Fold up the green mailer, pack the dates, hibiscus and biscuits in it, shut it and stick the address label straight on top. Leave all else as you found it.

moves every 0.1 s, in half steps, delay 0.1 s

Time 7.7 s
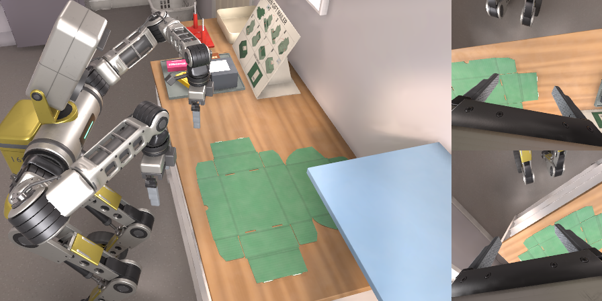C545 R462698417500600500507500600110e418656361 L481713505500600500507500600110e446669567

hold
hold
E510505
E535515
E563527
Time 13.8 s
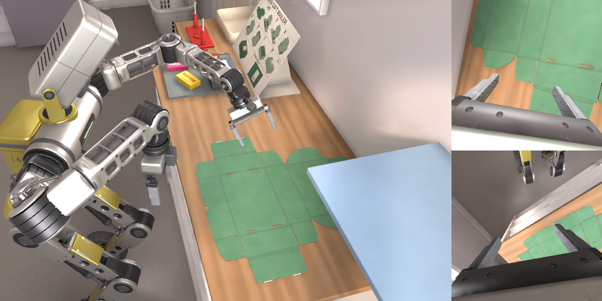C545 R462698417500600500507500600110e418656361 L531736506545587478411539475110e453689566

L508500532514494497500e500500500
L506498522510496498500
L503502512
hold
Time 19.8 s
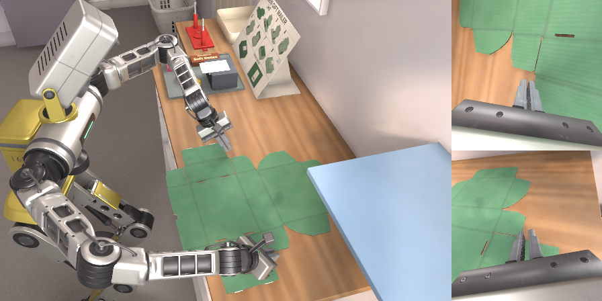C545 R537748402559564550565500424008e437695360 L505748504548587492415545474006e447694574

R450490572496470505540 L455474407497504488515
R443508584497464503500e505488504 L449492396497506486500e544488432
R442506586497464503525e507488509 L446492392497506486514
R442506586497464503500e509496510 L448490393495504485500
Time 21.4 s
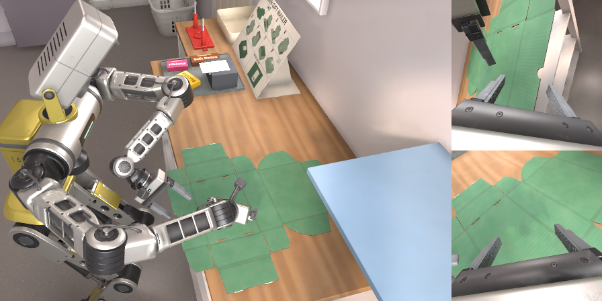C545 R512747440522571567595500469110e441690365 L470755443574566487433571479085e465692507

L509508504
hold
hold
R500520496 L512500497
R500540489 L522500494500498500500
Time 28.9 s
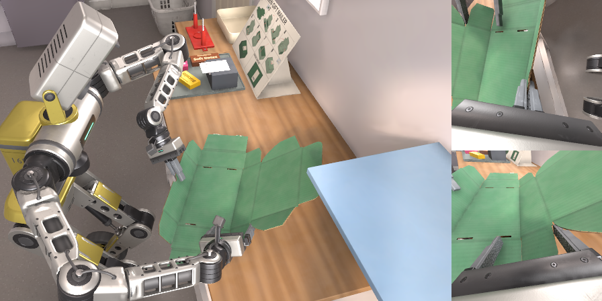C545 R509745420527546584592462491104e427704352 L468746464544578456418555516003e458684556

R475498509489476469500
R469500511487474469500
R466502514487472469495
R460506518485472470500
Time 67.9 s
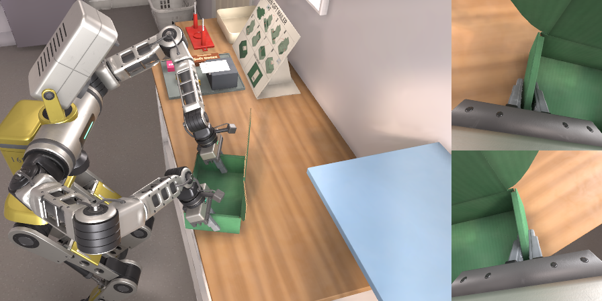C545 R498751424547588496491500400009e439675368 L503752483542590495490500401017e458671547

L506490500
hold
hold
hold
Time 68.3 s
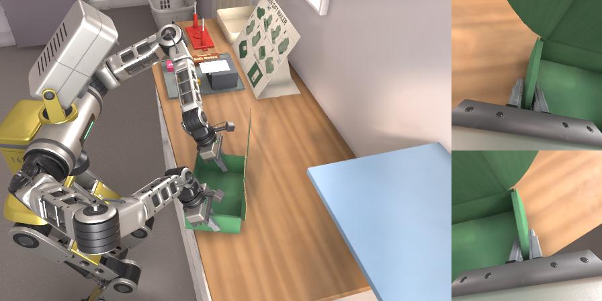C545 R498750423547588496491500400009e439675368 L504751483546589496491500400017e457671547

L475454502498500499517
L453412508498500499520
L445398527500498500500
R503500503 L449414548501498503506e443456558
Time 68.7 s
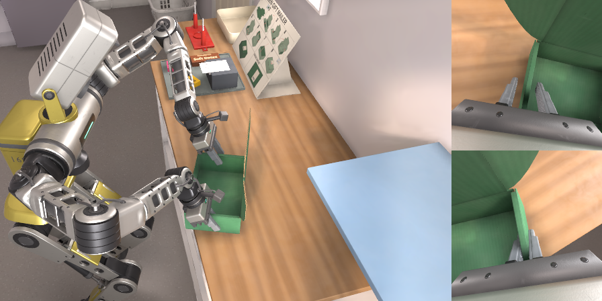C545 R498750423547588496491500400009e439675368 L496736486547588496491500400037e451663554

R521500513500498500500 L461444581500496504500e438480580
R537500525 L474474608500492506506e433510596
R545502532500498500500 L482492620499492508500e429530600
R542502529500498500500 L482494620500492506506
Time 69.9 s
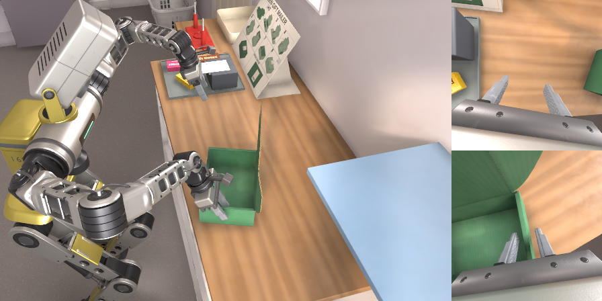C545 R502739430548588498494500400035e442670373 L482725555536593501507498400072e408690596

R481456490508480477500 L483492623501492507500
R491474492509474469500 L483492623500492504505
R495484491508470466500 L485496624502492505500e474534500
R496484490509468465500 L486498625501492507500e487524499
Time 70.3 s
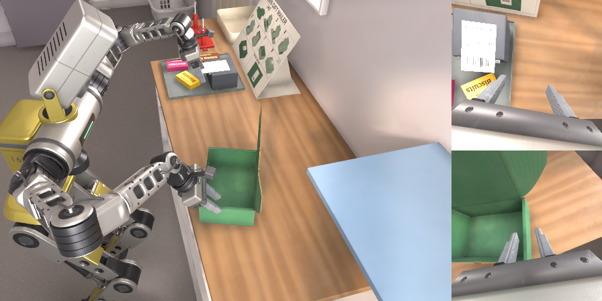C545 R498730428563577511511505401035e432669363 L478724581532595502512498401083e398700598

R497486488510468465500 L489504623501492507500
R497486488510470465500 L489510623502492505500
R498486488510470465500 L491512624502492505500
R498486488510468465500 L493514625500492504500
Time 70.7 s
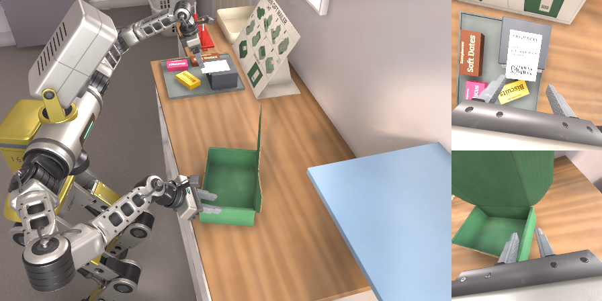C545 R498727426576557532535506406035e420678350 L476725607527596504518499402083e396704598

R500486485509468465500 L493514623500492504500
R500488485508470466500 L493514619502494505500
R503490484507474479500 L494510595503494503500
R504490484506476492500 L496506570
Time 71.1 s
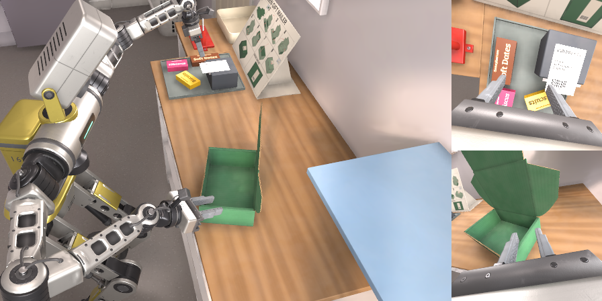C545 R498724422577535554558500418035e406689342 L474729634523597504523499403083e401697598

R510482482504478495500 L497504558502496501500
R512478481504480495500 L498506556501496503500
R511480479504478495500e501462509 L499506543
R511486474503474499500e505494504 L500502522
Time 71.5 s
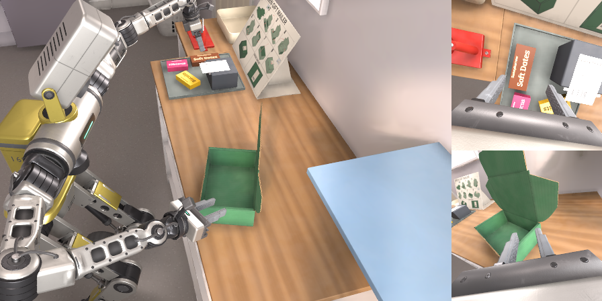C545 R500720419569530566570500428035e406679344 L473730645522597505525499403083e407692596

R512490471502468501500e512508503
R517488470498466499503e524508506
R525482476494464498500e540506513
R531480478485466500507e552492522
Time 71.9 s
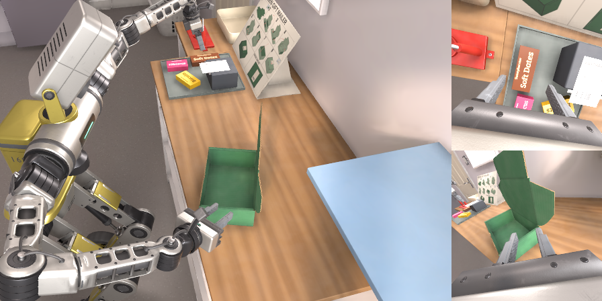C545 R504717412550531581585498448038e410680345 L473730646522597505525500403083e408691596

R534480486471470501500e554476532
R537480494461476499507e555468539
R540482497457478499500e557470544
R542482498457480499507e562478548
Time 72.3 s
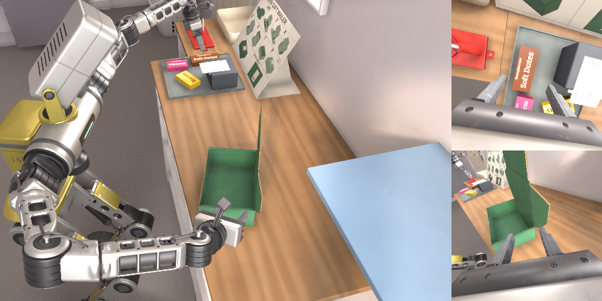C545 R512713410534552579594488467051e423675353 L473730646522597505525500403083e408691596

R542482498457480499500e561476556
R542484498457480499507e561472567
R541482500460480498500
R532486501468484499500
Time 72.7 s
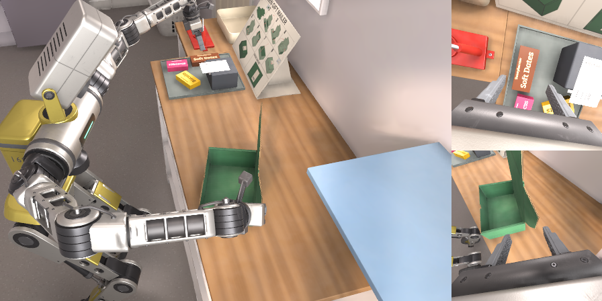C545 R521709410523574563597480487065e436670367 L473730646522597505525500403083e408692596

R520492500482490501500
R507498499494496500500
R503500499498500499500
hold
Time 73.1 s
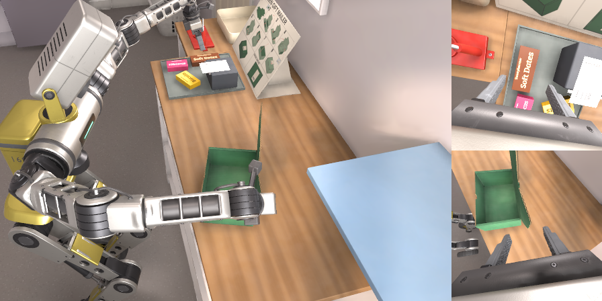C545 R523708410521579558598479494065e440669372 L473730646522597505525500403083e408691596

hold
hold
L507532505
L514564513
L516580513
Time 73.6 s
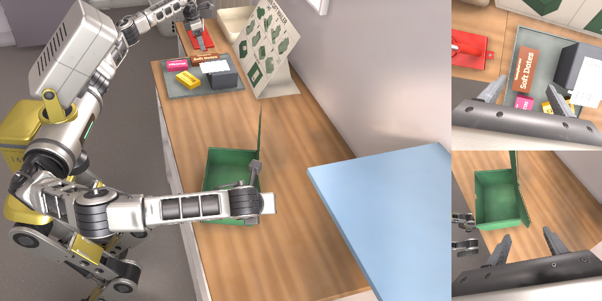C545 R523708410521579557598479493065e440669373 L474735646522597505525500403083e409692596

L517574507
L514562504
L511546505
L506524502
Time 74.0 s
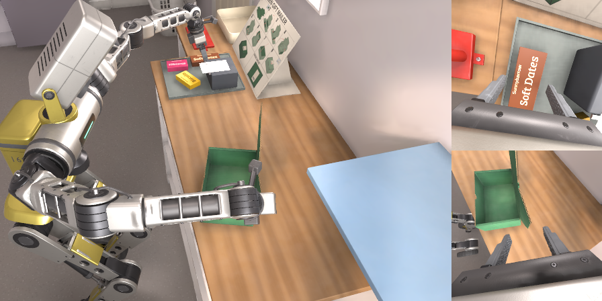C545 R523708410521579557598479493065e440669373 L477749648522597505525500403083e414694595

L502508501
hold
hold
L500500500502500501497
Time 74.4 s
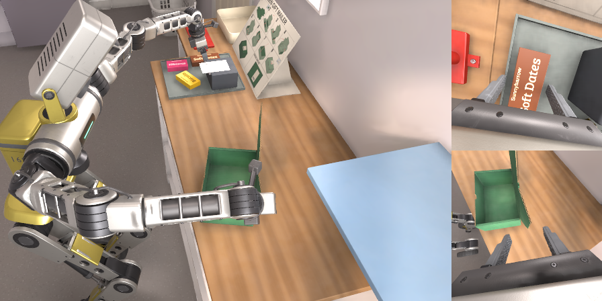C545 R523708410521579557598479493065e440669373 L478751648522597505525500403083e414694595

hold
L500500500500500500497
hold
L500500500500500500497
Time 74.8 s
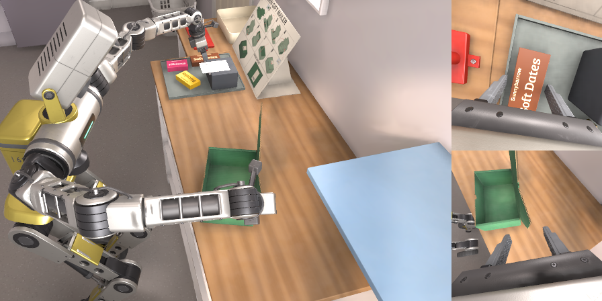C545 R523708410521579557598479493065e440669373 L478751648522597506525500403078e414694595

hold
L500498500500500500497
hold
L500500500500500500497
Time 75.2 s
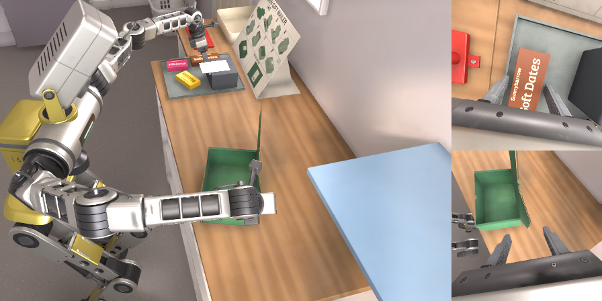C545 R523708410521579557598479493065e440669373 L478751648522597506525500403072e414694595

hold
L500500500500500500497
hold
L500500500500500500497
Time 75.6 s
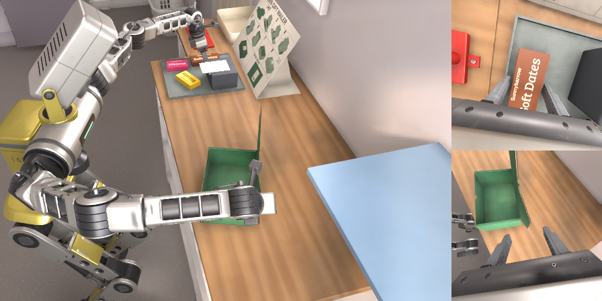C545 R523708410521579557598479493065e440669373 L478751648522597506525500403066e414694595

hold
L500500500500500500497
hold
L500500500500500500497
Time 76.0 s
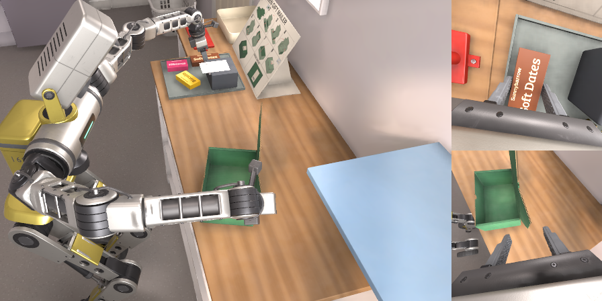C545 R523708410521579557598479493065e440669373 L478751648522597506525500403060e414694595

hold
L500500500500500500497
hold
L500500500500500500497
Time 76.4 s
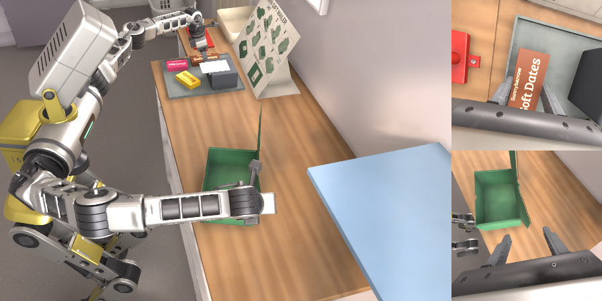C545 R523708410521579557598479493065e440669373 L478751648522597506525500403055e414694595

hold
L498498499500500500497
L496482498
L493458497
L485428494
L479406493
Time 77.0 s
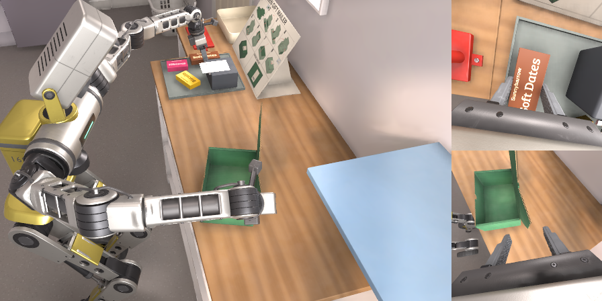C545 R523708410521579557598479493065e440669373 L476745648522597506525500403055e411693596

L476396494
L479402493
L486438496
hold
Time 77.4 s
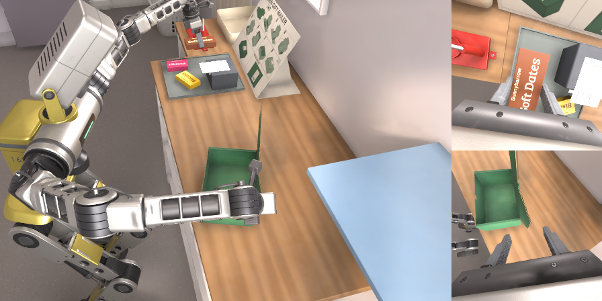C545 R523708410521579557598479493065e440669373 L472725647522597506525500403055e409690596

L500498500
hold
L501498492
L509500458500502500500
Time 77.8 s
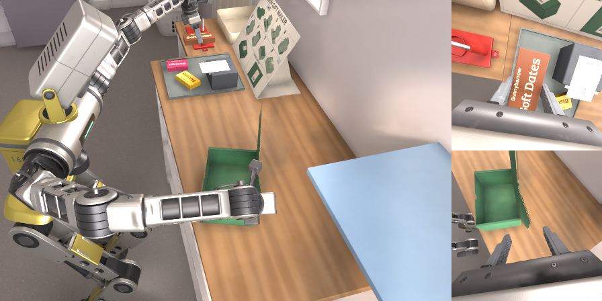C545 R523708410521579557598479493065e440669373 L471724647522597506525500403055e409690596

L515500419500504500500
L519500393500506500500
L521500379498506499500
L521502372498506499500
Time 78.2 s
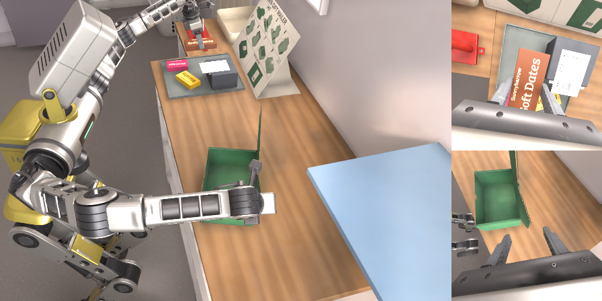C545 R523708410521579557598479493065e440669373 L475724629522597506522501402055e401697598

L522502370498506499500
L523502369497506501500
L523502369499508502500
L523502369500508500500
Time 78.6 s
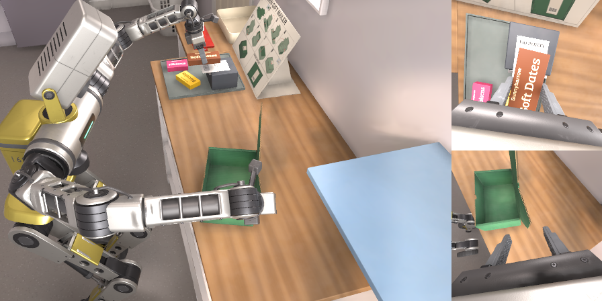C545 R523708410521579557598479493065e440669373 L479725605522597505519500402055e400698598

L525502369498506499500
L525502369497506501500e539466490
L523502369497508501500e545452486
L523500369498508499500e553450481
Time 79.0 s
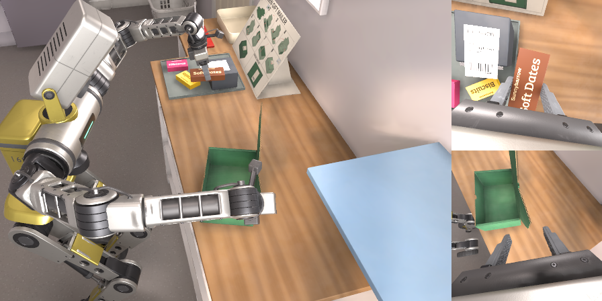C545 R523708410521579557598479493065e440668372 L485726574522597503513501401055e409690596

L522500370498506499500e561448474
L524504371500506500500e571448465
L524502371500506500500e578448455
L523502369497506501500e580450445
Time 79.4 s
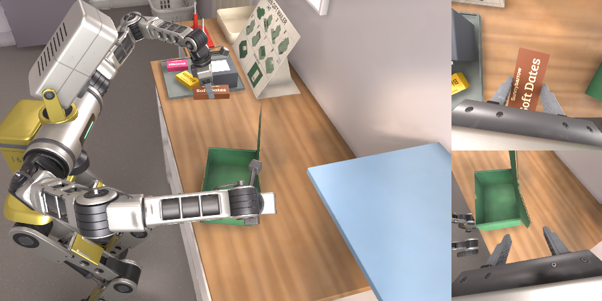C545 R523708410521579557598479493065e440669373 L489726550523597503509501400055e419682591

L524502371498506499500
L524502371498508499500
L525500369498508499500
L525500369500506500500e574468407
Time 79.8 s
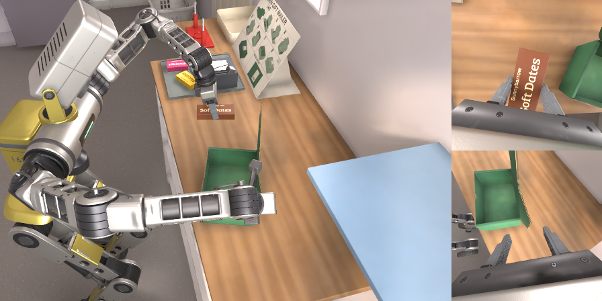C545 R523708410521579557598479493065e440669373 L495727519522597501503500400055e441671573

L524502371500506500500e566472400
L522502370498506499500e559482397
L522500370498506499500e553492394
L520500371500506500500e545496389
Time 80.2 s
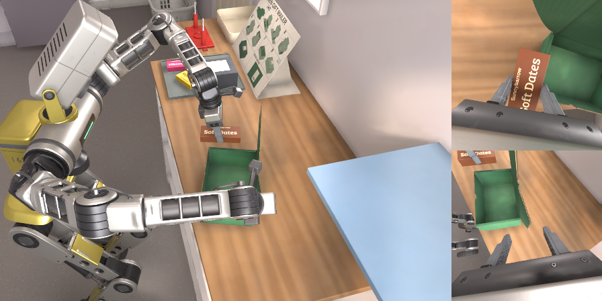C545 R523708410521579557598479493065e440669373 L499727494522597500499500400055e451667557

L513502371498506499500e536498385
L511504370499506497500
L510506369
L513522393500504500500
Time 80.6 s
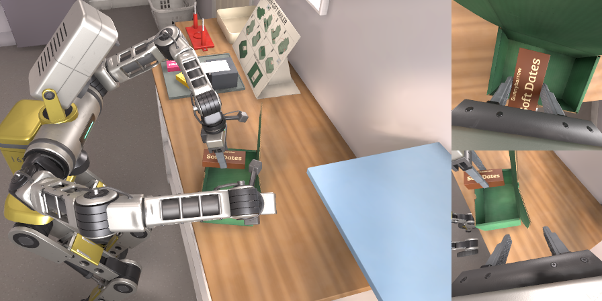C545 R523708410521579557598479493065e440669373 L502728463522597499495500400055e460667525

L524552434
L530576471
L523588492
L513580501
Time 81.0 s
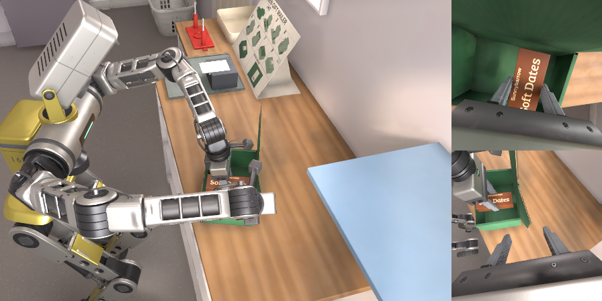C545 R523708410521579557598479493065e440669373 L507741450522598499493500400055e463677514

L506562502
L502538501
L502516501
hold
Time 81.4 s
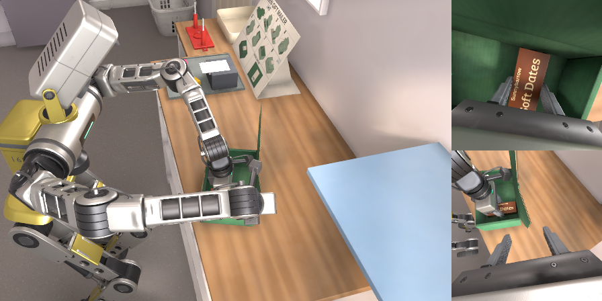C545 R523708410521579557598479493065e440669373 L508752450522598499493500400055e464682514

hold
hold
L500500500500500500515
hold
hold
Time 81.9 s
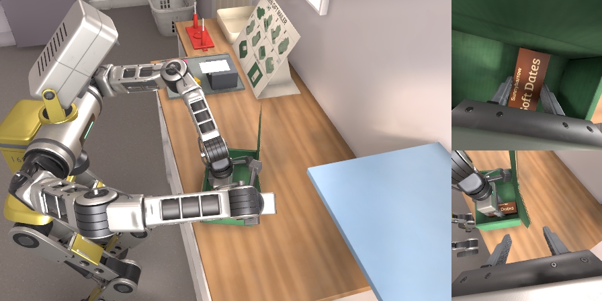C545 R523708410521579557598479493065e440669373 L508752450522598499493500400056e464682514

hold
L496482500
L487450501
L478416506
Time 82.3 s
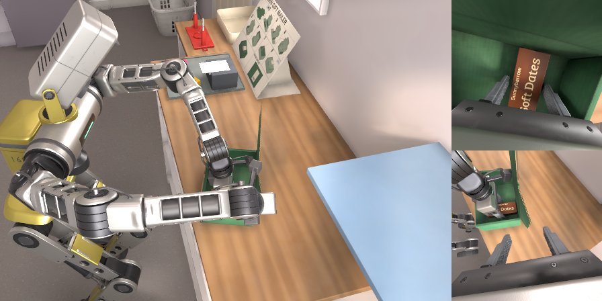C545 R523708410521579557598479493065e440669373 L508751450522598499493500400070e464681514

L469394511
L465406537500504500500
L462444579500510500500
L465478613500516500503e478470623
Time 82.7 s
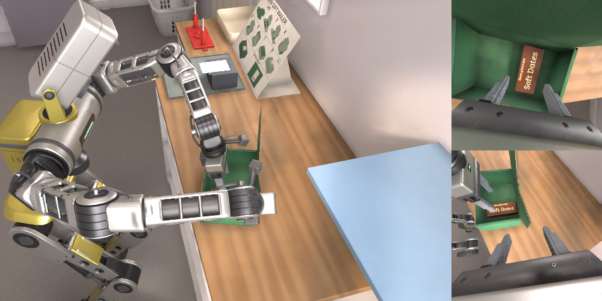C545 R523708409521579558598479493065e440669372 L500730456523597498491500400070e460668527

L467496625499518502500
L467502625499518502500
L466504627501516503500
L466504627502516501500
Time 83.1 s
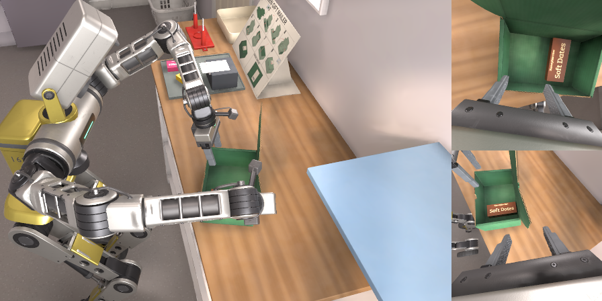C545 R523708410521579558598479493065e440669372 L493729482522597494479499402073e453667555

L466506627502518501500
L468506628502518501503e423530611
L469504626502516501500e413536602
L467504625499516502500e406548593
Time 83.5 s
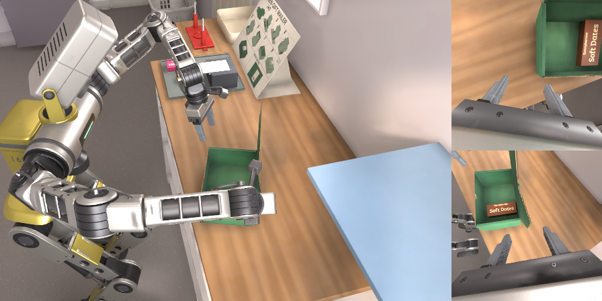C545 R523708410521579558598479493065e440669372 L487729506522597493468500405076e441672573

L466504627501518503500e400556583
L466504627502518501500
L469504626502518501500
L469502626502516501503
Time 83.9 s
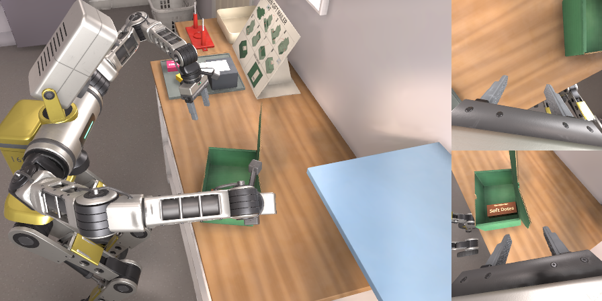C545 R523708410521579558598479493065e440669372 L480729532521597490456500410076e420683591

L468502628502516501500
L466504627502516501500
L468504628502518501500
L468502628501518503500
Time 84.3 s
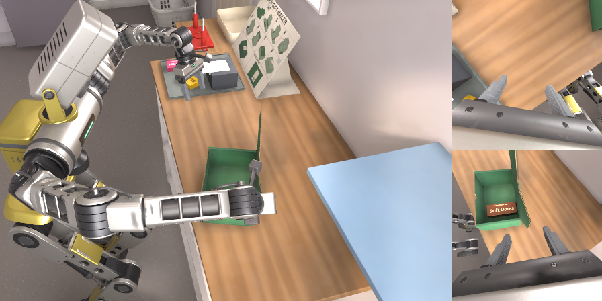C545 R523708410521579558598479493065e440669372 L472730562519597487444500417079e397700598

L468502628501516503500e455542498
L468504628502516501503
L468504628502516501500
L467504625502516501500
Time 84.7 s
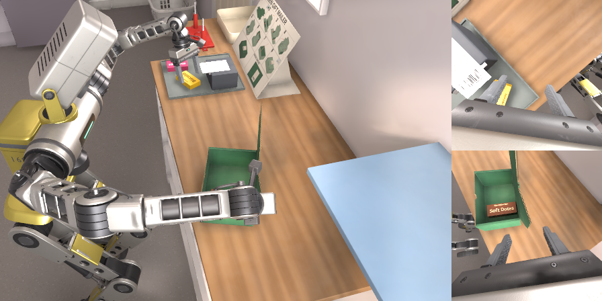C545 R523708410521579558598479493065e440669372 L465730589517597485434500425082e389707598

L468502621502516501500
L475502596502512501500e504502500
L488502554502508501500
L497500523
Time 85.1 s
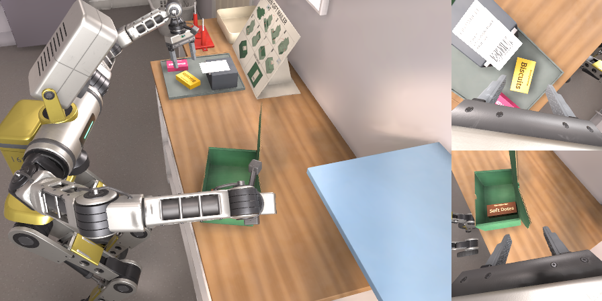C545 R523708410521579557598479493065e440669372 L459730611516597483427500432082e389707598

L500500506
hold
hold
L503534497
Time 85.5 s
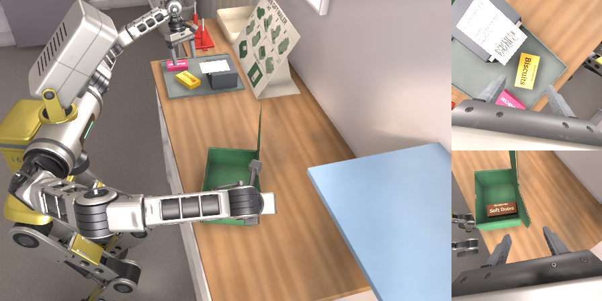C545 R523708410521579557598479493065e440669372 L459731612515597483426500433082e389707598

L507568494
L508582492
L511576489
L511564489e494512498
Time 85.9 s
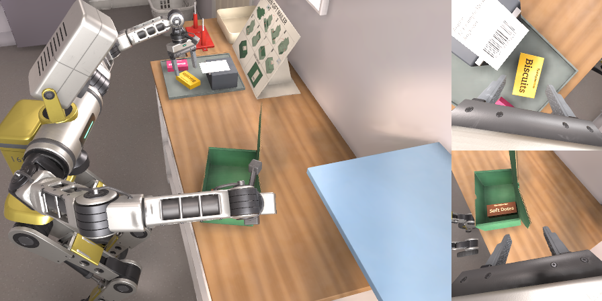C545 R523708410521579557598479493065e440669372 L460746610515598484426500433082e385709597

L508546492
L504524495
L501508498
hold
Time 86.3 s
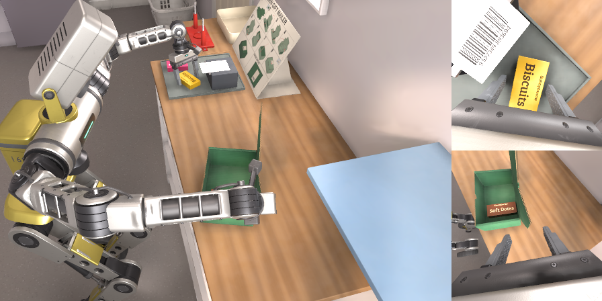C545 R523708410521579557598479493065e440669372 L461752609515597484426500433082e385710597

L499500502500500500497
hold
L500500500500500500497
hold
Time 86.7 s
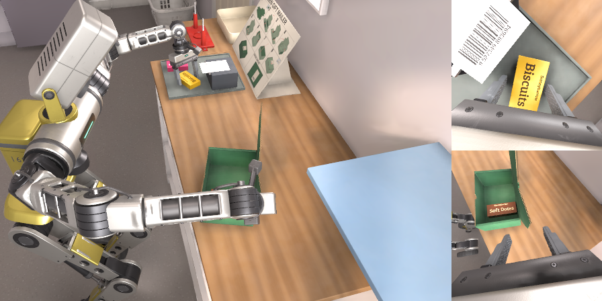C545 R523708410521579557598479493065e440669372 L461753609515597484426500433076e385710597

L500500500500500500497
hold
L500500500500500500497
hold
